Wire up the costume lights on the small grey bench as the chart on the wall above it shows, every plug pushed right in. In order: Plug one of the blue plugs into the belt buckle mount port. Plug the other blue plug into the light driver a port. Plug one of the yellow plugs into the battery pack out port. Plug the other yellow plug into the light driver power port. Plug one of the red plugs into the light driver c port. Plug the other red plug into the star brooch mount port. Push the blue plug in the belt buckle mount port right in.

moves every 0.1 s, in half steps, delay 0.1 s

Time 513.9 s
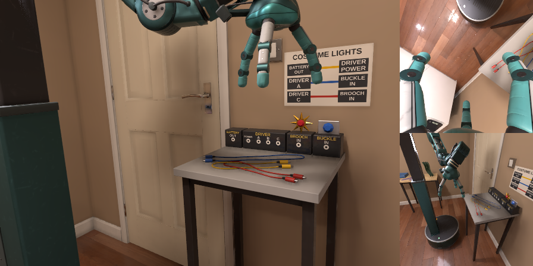C512 R533507376500600500544500590148t500416653i573542653m427542653e479467407

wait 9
R501500504
R506502521500494500500t500506500i495497500m505497500
R513504543502488499500t500512500i490494500m510494500
R520508573503480498500t500511500i490494500m510494500
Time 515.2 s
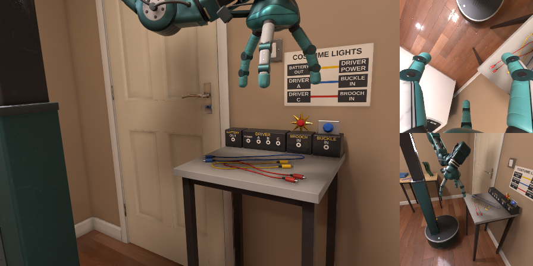C512 R534507379500600500541500591143t500420653i569540653m431540653e479467408

R524510595503474498500t500508500i491495500m509495500
R523512606503470498500t500506500i491495500m509495500
R518512609503470498500t500505500i491495500m509495500
R511512610506470498500t500506500i491495500m509495500
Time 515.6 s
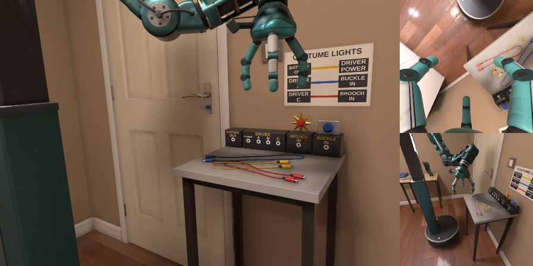C512 R539510398501600502523497597116t500432653i557533653m443533653e479468417

R506510611506470498500t500507500i491495500m509495500
R501510610506472498500t500508500i490494500m510494500
R496510611504472499500t500508500i490494500m510494500
R491510610504472499500t500508500i490494498m510494498
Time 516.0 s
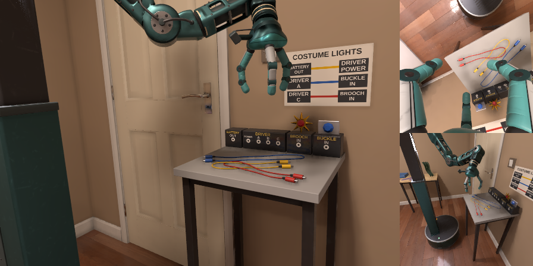C512 R540512421502600506503494600092t500441653i545526653m455526653e477470427

R485510609504470499500t500508500i490494492m510494492
R477510608507470500500t500508500i490494488m510494488
R472510605506472501500t500510498i490494487m510494487
R466510604506472501500t500512492i491495491m510495491
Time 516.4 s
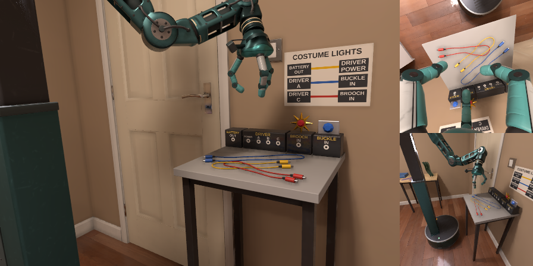C512 R536514444500600509481491598064t500451653i531518643m469518643e473472437

R462510602506472501500t500512488i491495496m509495496
R456510601507472502500t500512487i498499499m502499499
R451510598505472504500t500511491i496498499m504498499
R444510595505472504500t500508496
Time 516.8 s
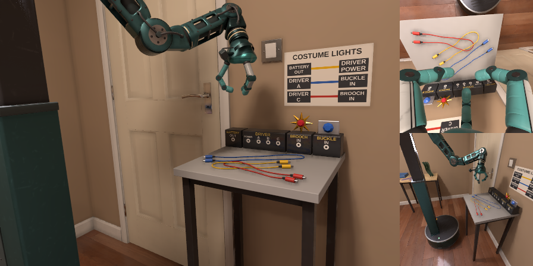C512 R528516466497599513462487592041t500468639i523513637m477513637e467474445

R439510592505472504500t500506499
R434510588505472504500t500495503i498499499m502499499
R430510583504472505500t500501499i490494495m510494495
R425508580504472505500t500503499i500500501m500500501
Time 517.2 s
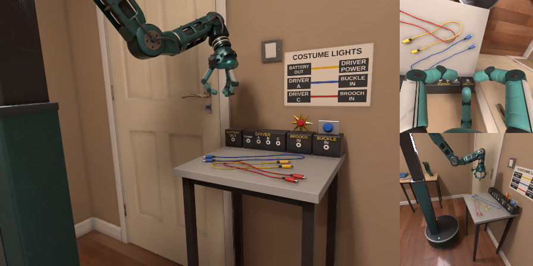C512 R515518485492599514444484582033t500471638i520512636m480511636e460476452

R421508575504472505500
R416508571504472505500i505503502m495503502
R412510567504472505500
R409508562503472508500
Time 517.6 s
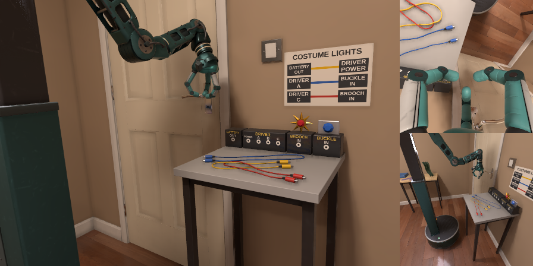C512 R498520501486598514430481568030t500476637i520512636m480512636e453477457

R408508557503472508500
R408508550502474506500
R410508543502474506500
R424506533502478506500
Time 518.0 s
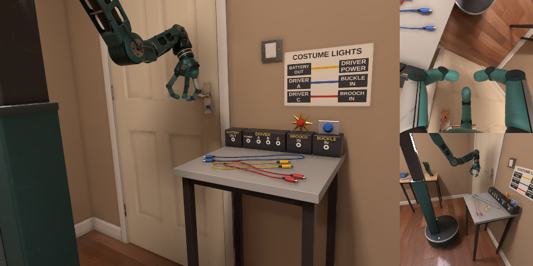C512 R478522512479597511418477553031t500476637i521512636m479512636e444479460

R446504521501486504500
R472502509500492503500
hold
R500500500
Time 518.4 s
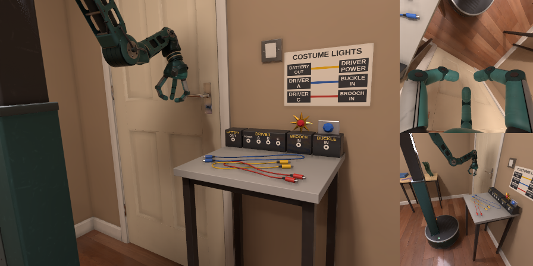C512 R469522516476597509414475545031t500476637i521512636m479512636e439480461

hold
hold
B500500497
B500500493
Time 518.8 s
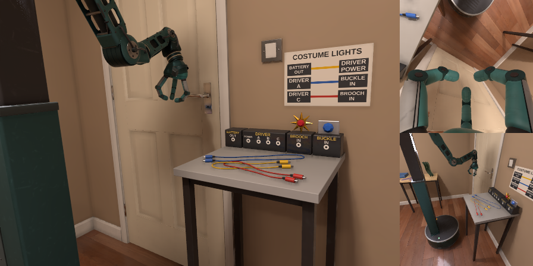C512 R469523516476597510414474545031t500476637i521512636m479512636e439480461

B500500487
B500500481
B500500476
R502500499 B500500471
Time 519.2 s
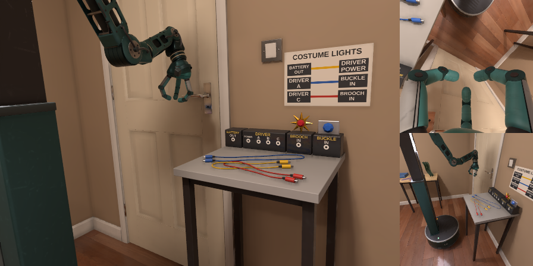C512 R473523514476597511416474548031t500476637i521512636m479512636e441480461

B500500466
B500500461
B500500456
B500500451
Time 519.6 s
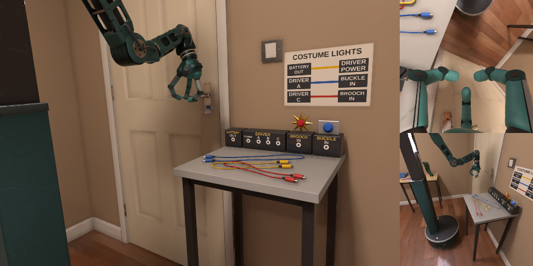C512 R484522507477597513422474556031t500476637i521512636m479512636e447480457

R502500499 B500500447
B500500443
R502500499500502500500 B500500439
B500500434
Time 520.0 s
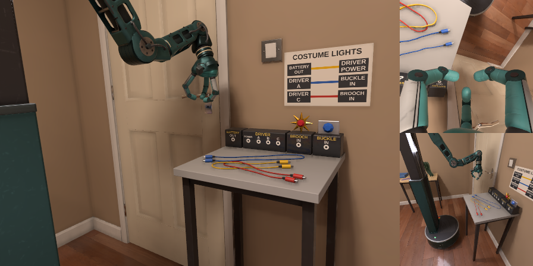C512 R500523494480597516432474568031t500476637i521512636m479512636e454480451

B500500431
B500500427
B500500425
B500500421
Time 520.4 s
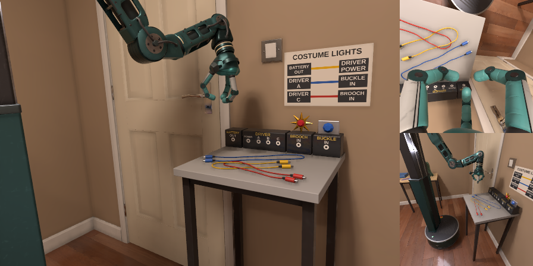C512 R516523474484597520447474581031t500476637i521512636m479512636e463480442

B500500419
B500500416
B500500415
B500500413
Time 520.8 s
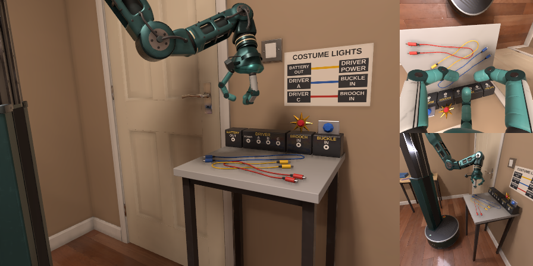C512 R530523447489597523468474591031t500476637i521512636m479512636e471480429

B500500411
B500500410
B500500410
B500500410
